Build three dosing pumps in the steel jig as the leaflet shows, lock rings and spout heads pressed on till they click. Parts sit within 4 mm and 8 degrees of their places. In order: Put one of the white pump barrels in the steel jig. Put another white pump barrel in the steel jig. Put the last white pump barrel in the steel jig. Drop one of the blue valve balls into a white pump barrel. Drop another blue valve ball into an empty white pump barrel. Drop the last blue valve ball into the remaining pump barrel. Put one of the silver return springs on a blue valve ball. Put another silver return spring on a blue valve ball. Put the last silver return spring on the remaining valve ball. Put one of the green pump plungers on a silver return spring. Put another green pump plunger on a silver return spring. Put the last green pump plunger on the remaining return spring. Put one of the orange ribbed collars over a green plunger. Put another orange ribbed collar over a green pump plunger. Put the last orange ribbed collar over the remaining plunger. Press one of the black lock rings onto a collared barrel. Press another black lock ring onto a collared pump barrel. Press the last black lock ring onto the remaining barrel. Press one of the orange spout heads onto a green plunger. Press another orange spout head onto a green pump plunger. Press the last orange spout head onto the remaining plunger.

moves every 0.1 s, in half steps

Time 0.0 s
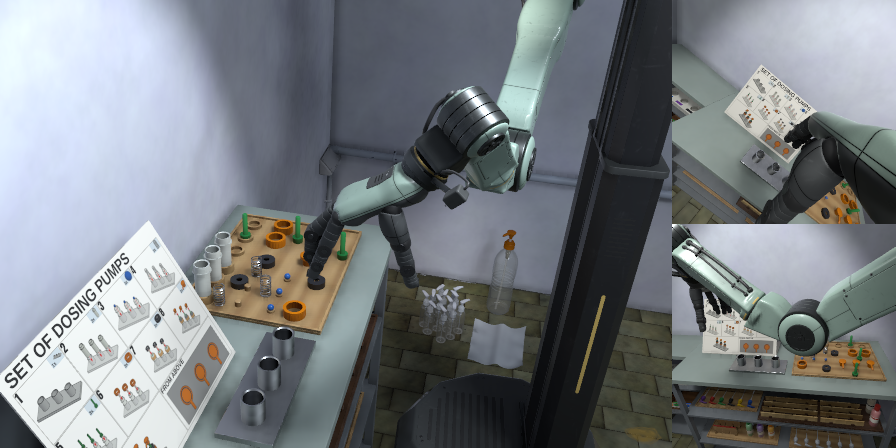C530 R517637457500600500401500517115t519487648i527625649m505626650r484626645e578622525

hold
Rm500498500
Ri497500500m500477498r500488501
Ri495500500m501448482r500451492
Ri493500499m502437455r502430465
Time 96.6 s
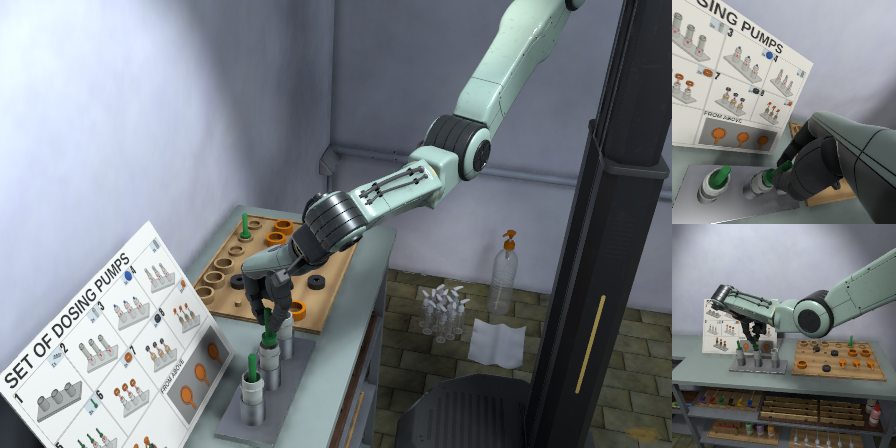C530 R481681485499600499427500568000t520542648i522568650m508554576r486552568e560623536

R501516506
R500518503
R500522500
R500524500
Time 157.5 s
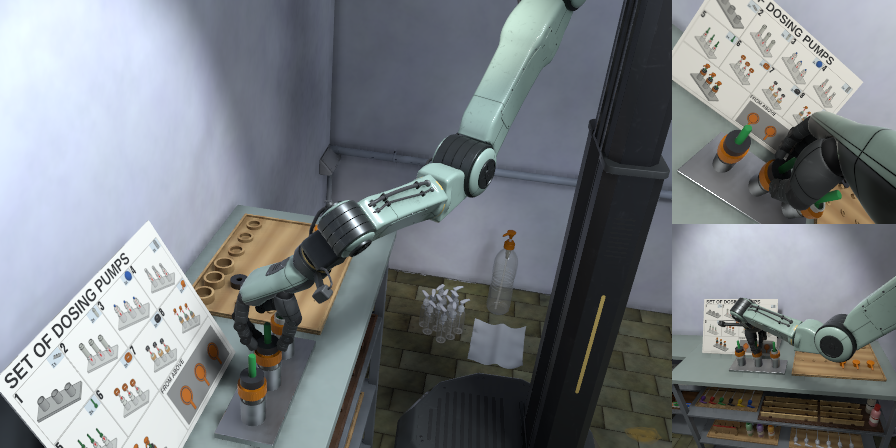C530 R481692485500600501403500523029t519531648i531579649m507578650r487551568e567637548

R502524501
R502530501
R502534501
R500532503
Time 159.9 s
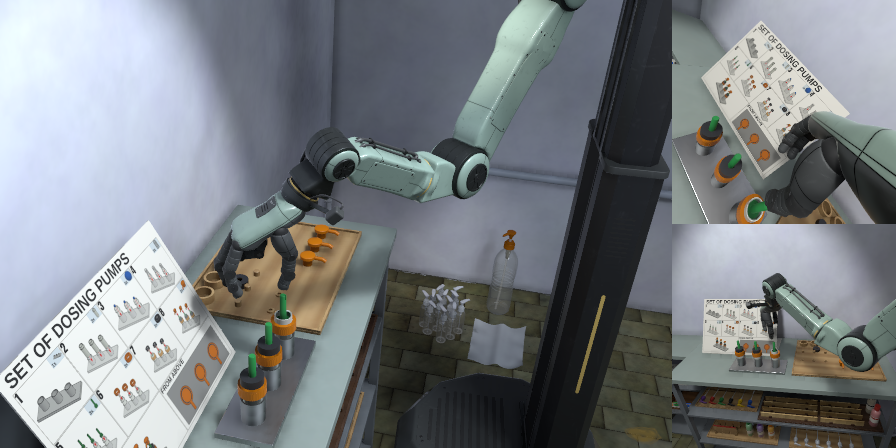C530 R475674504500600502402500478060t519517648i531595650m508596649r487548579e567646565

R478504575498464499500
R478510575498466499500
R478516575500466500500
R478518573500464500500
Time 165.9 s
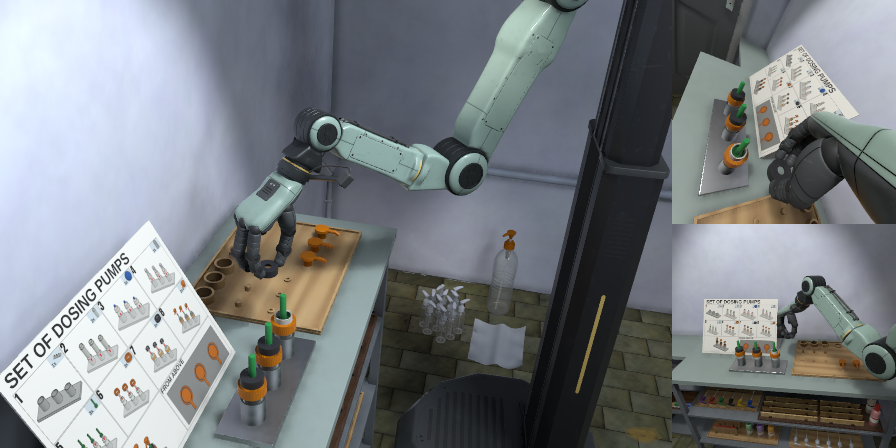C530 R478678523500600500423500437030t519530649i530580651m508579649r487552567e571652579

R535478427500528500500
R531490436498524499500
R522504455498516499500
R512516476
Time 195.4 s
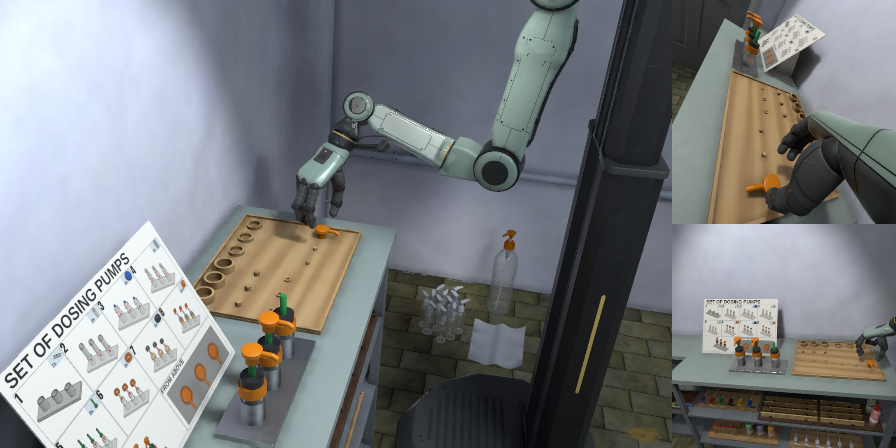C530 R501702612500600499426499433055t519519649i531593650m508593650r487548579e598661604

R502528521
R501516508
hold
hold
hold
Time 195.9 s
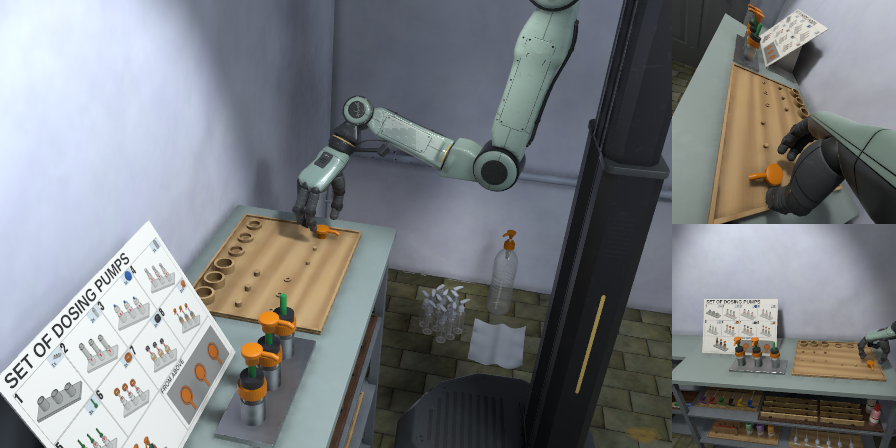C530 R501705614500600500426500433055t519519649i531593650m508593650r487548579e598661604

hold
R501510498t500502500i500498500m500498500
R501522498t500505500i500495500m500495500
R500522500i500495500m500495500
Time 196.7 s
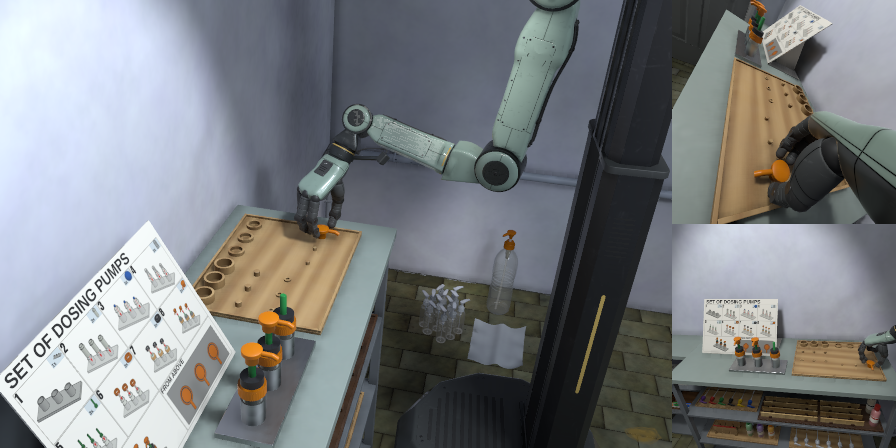C530 R502710614500600500426500433038t519526649i531583650m508584650r487548579e599661604

Rt500504500i500494500m500495500
R500500500t500504500i500494500m500495500
Rt500504500i500494500m500495500
Rt500499500i500499500m500495500
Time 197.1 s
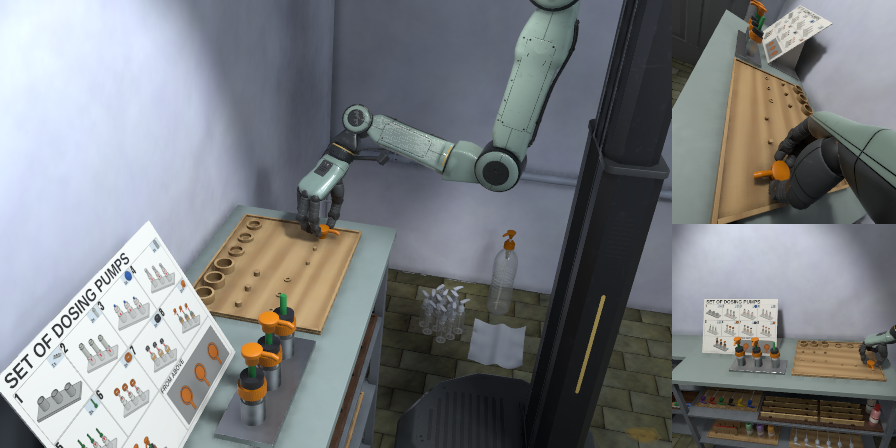C530 R502710614500600500426500433029t519529649i531577651m508578650r487548579e599661604

Rt500501500i500498500m500499500
Rt501508499i499496499m500498499r500500499
Rt501513497i499493498m500496498r500500496
hold
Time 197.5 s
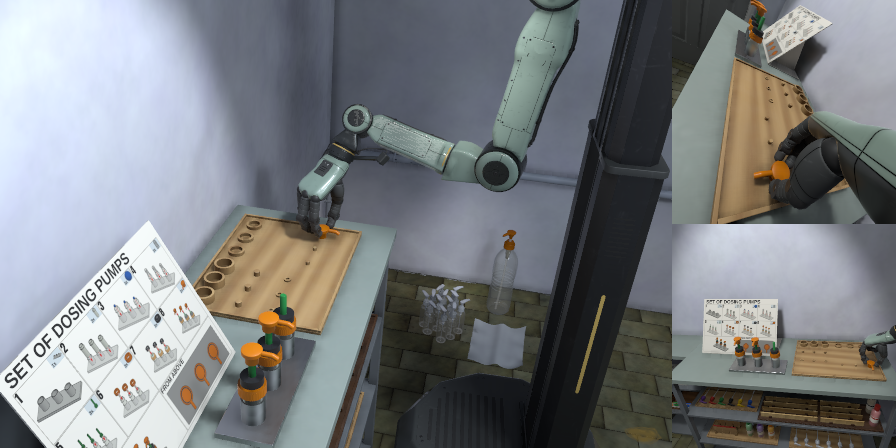C530 R502710614500600500426500433028t519530649i531576650m508577650r487548578e599661604

Rt501513497i499492498m500494498r500500496
R500498500r500500497
R499482494r500500497
R498462486t501513497r500501497
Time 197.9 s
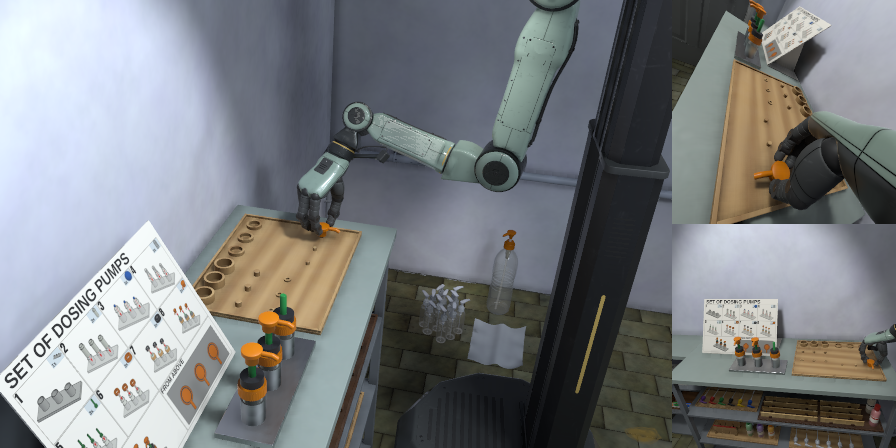C530 R501707613500600500426500433027t519531649i531576650m508577650r487548573e599661604

R495450459t502514497r500501497
R490446431m500494498r500501497
R487448415t502515497i498492498r500501497
R487452407t502517496i498491497m500493497
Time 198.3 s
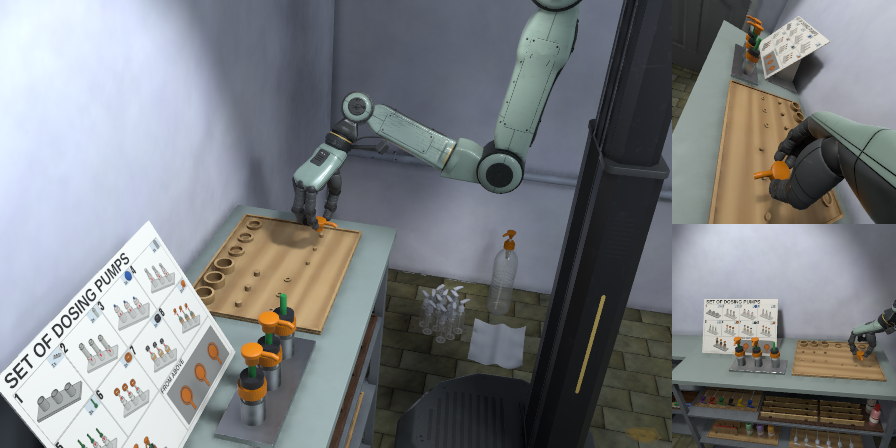C530 R499696598500600501426500433027t519531649i531576650m508577650r487550569e599661602

R487456405r499501498
R485458404r499502499
R486460402
R486462402497498500500
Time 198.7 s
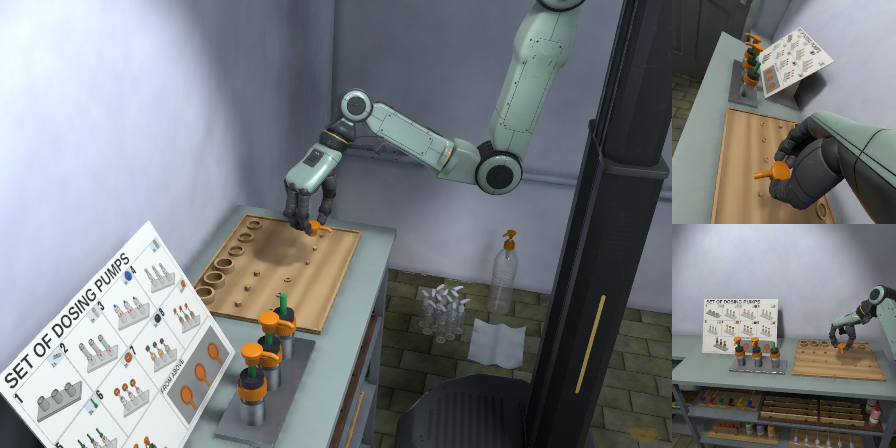C530 R496688579500600501426501433026t519531649i531576650m508577650r486552567e596661600

R486464399
R486466399
R486466402
R486468402
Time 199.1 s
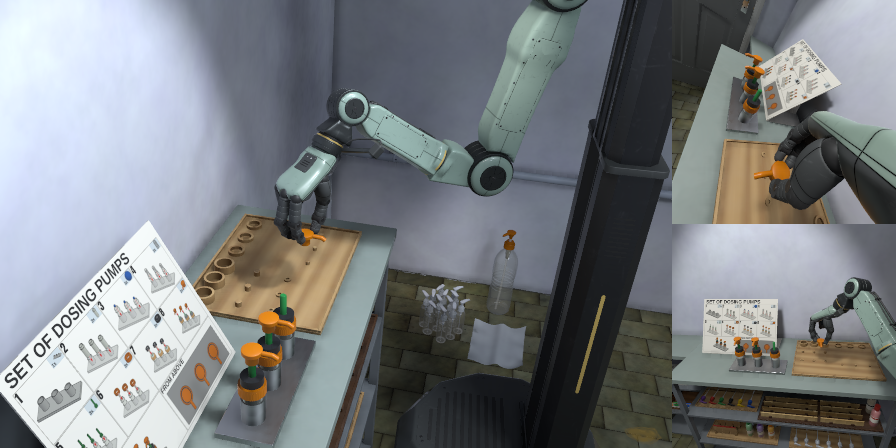C530 R493679554500600500426500432026t519531649i531576650m508577650r486552567e588660595

R486470399
R484472398
R484474398
R485476396
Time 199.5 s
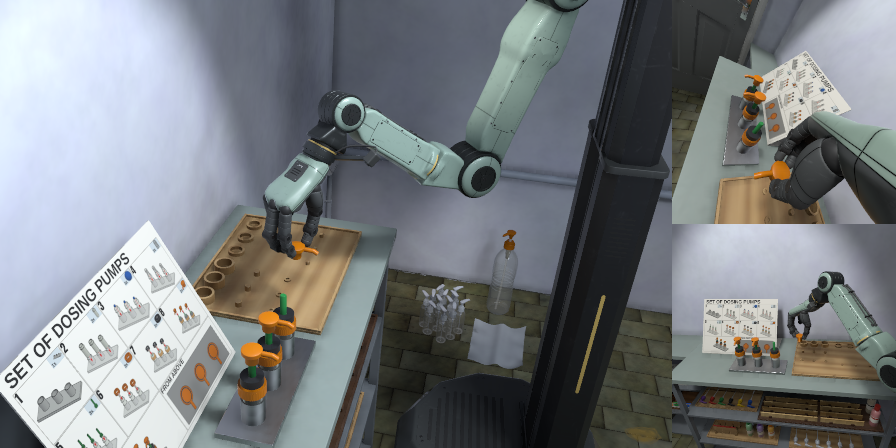C530 R489673531500600500426500432026t519531649i531576650m508577650r486552567e579656587

R487480397499498502500
R488484400
R487494412
R488502427
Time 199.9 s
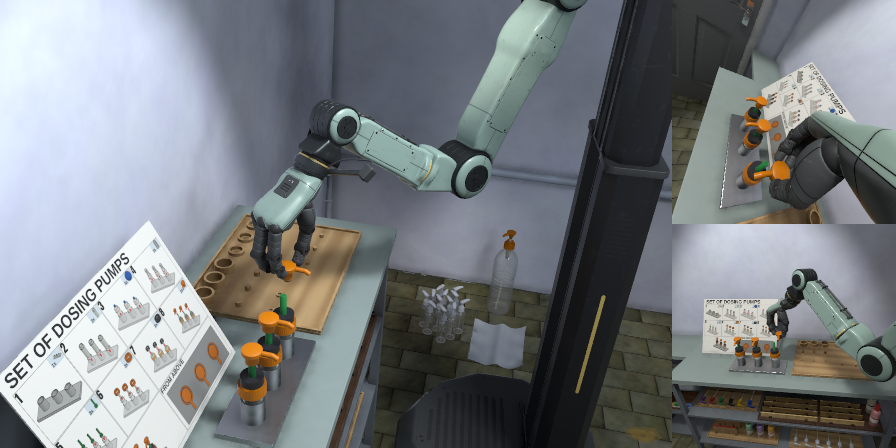C530 R487671510500600501427501432026t519531649i531576650m508577650r486552567e571652576

R494512454
R497516476
R499512492
hold
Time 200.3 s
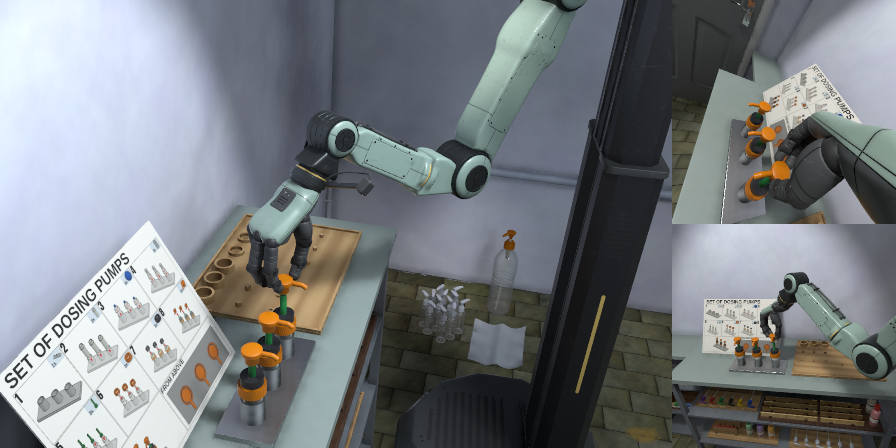C530 R486673505500600500427500432026t519531649i531576650m508577650r486552567e570650573

hold
hold
R499506502500504497500
R500512503501508496500
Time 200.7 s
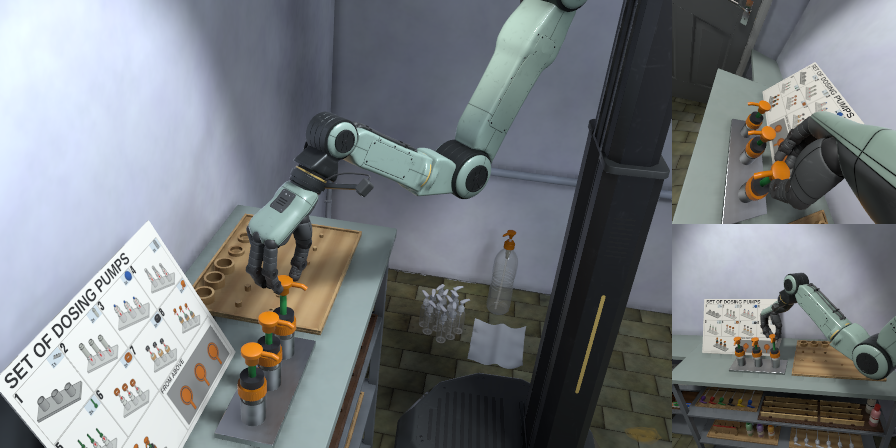C530 R486674505501600500425501433026t519531649i531576650m508577650r486552567e570650573

R502512501
R500510500
R500510500
R500510500
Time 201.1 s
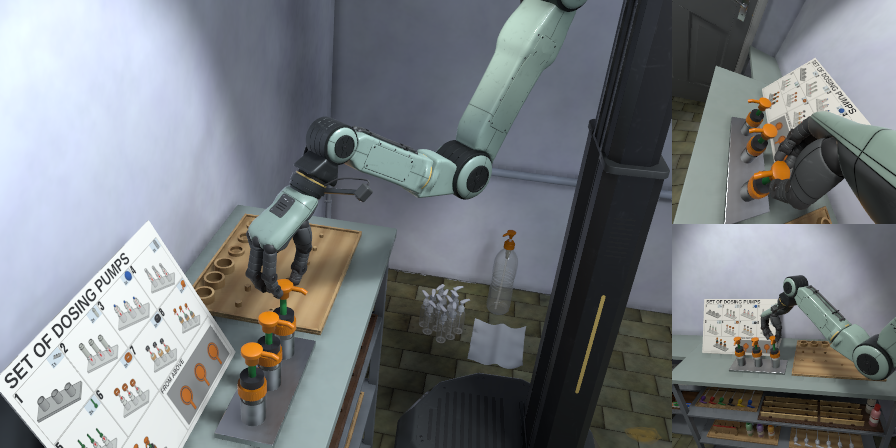C530 R486676505501600500425501434026t519531649i531575650m508577649r486552567e571651573

hold
hold
hold
R502510501t503526493i498487496m499489496r500499501
R502514501t505537487i497482494m499484494
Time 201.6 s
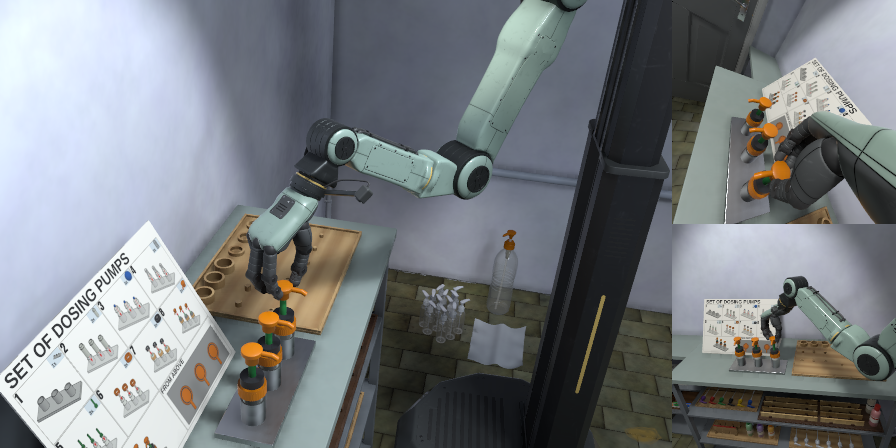C530 R486677505501600500425501434026t519531649i531575650m508576649r486552568e571651573

R500518503i497481493m499484493
R499520502r500500499
R500526500m499483493
R502528501
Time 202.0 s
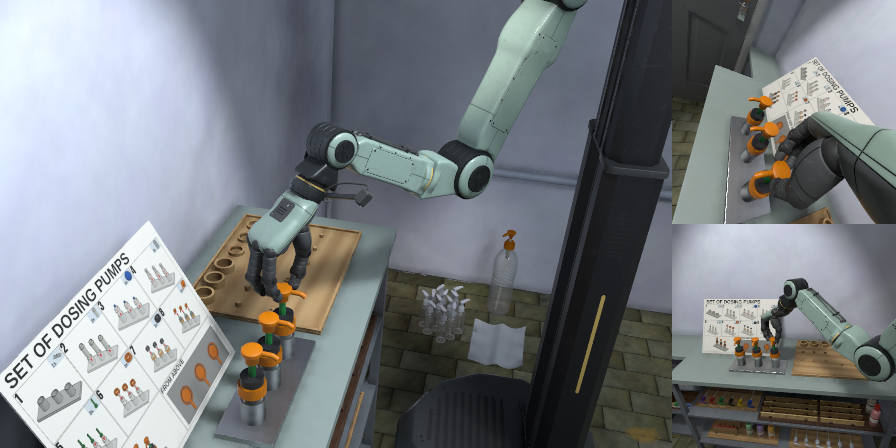C530 R486679505501600500425500434025t519532648i531575650m507576649r486551567e571651573

hold
R500520503
hold
hold
R502514501t503528491i498486495m500488495
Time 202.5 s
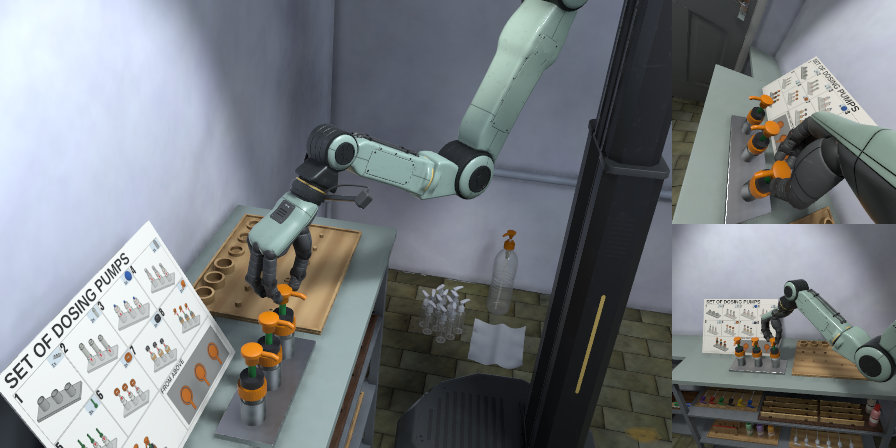C530 R486679505501600500425500434025t519532648i531575650m507576649r486551567e572651574

R502510501t501510498i499495499m500496499
R502506501t500499500i500501500m500500501
R502502501m500501500
Ri500501500
R500500500t500500499i500501500m500501500
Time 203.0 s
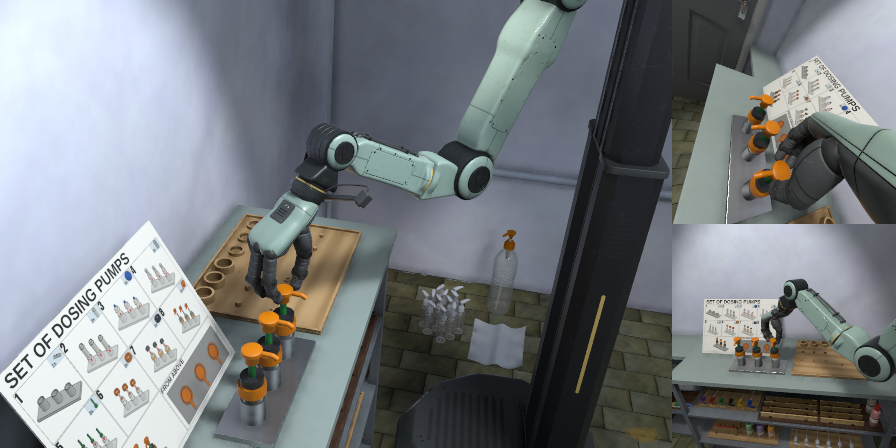C530 R486679505501600500425501434029t519529649i531577650m507578649r486551567e572651574

Rt500498500i500503500m500503500
R500498500t500495500i500509500m500507500r500499504
R500484500t501492500i500511500m501511500r501497507
R500464500t500491500i500511500m501512500r501497508
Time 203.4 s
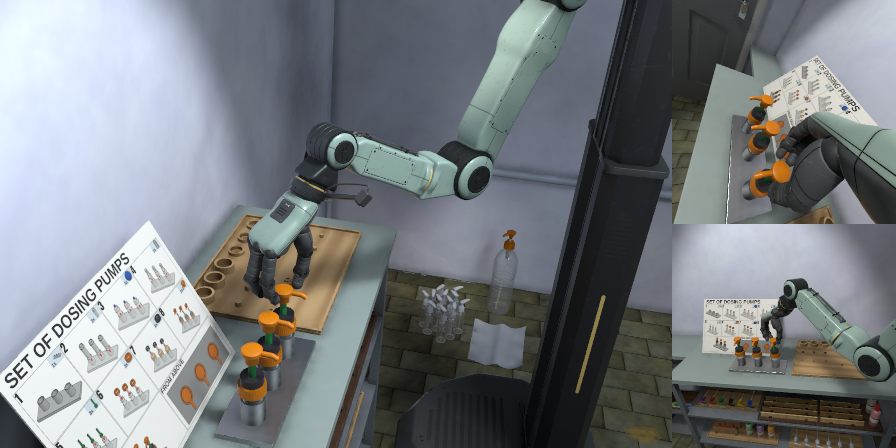C530 R486678505501600500425501434042t519525648i531585650m507585650r486550571e571651573

R506444499t500491500i500510500m501511500r500499507
R516434499t500491500i500510500m500510500r500500505
R526430494502500501500t500495500m500506500
R536434491500500503500r500500502
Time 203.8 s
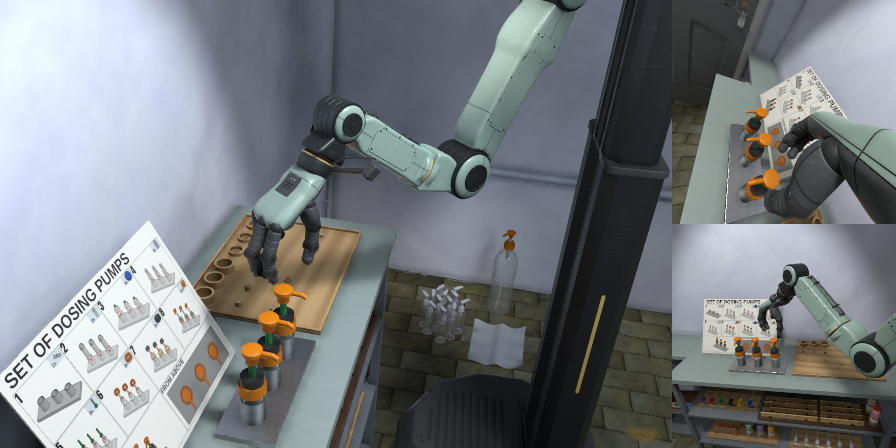C530 R489664505500600500424500434065t519514648i531598650m508598650r487548579e570649571

R539450491
R535468493
R523492495
R512508496
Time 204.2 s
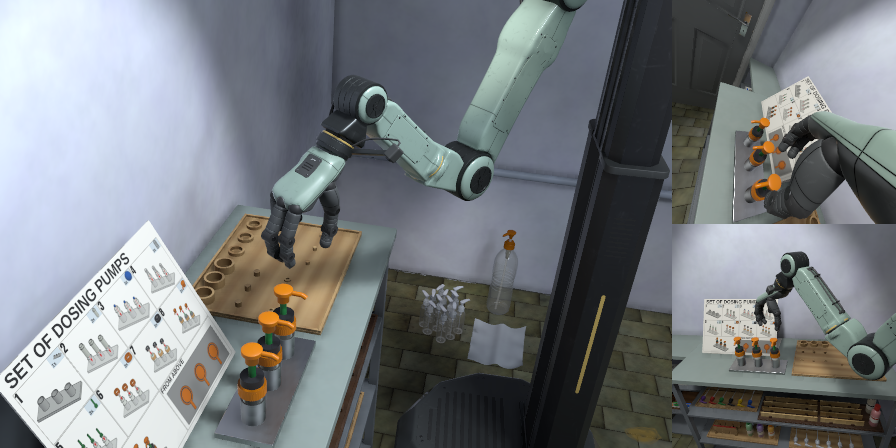C530 R496656503499600500424499435066t519514648i531599650m508599650r486548580e571650569

R506510499
hold
hold
hold
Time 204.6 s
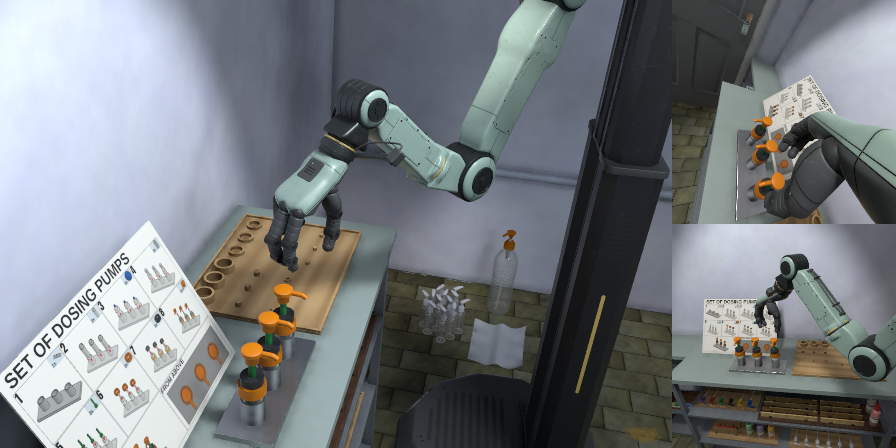C530 R497658503500600500425500434066t519514648i531599650m508599650r486548580e572650570

hold
hold
hold
hold
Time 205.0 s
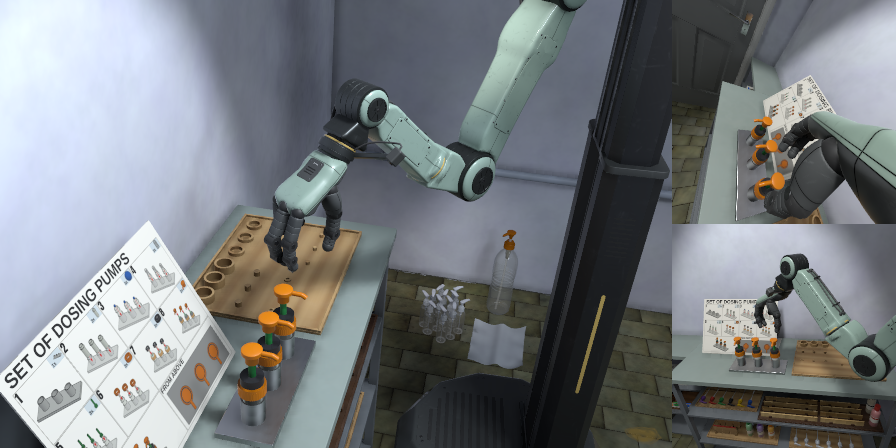C530 R497658503500600500425500434066t519514648i531599650m508599650r486548580e572650570

hold
hold
hold
hold
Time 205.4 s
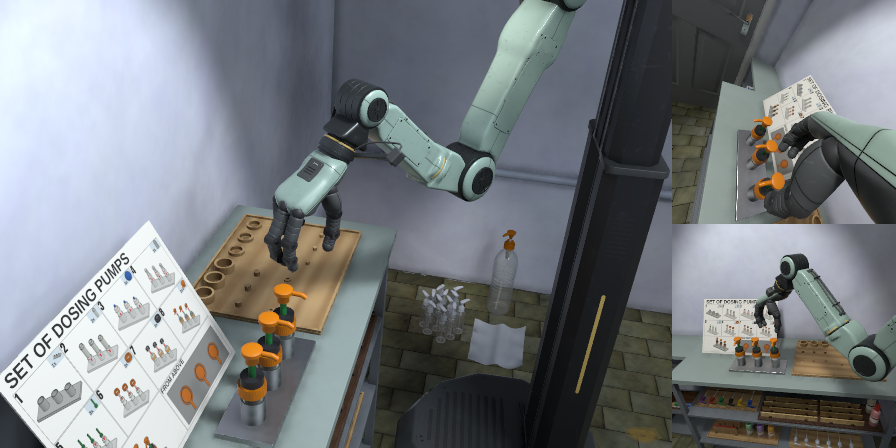C530 R497658503500600500425500434066t519514648i531599650m508599650r486548580e572650570

done
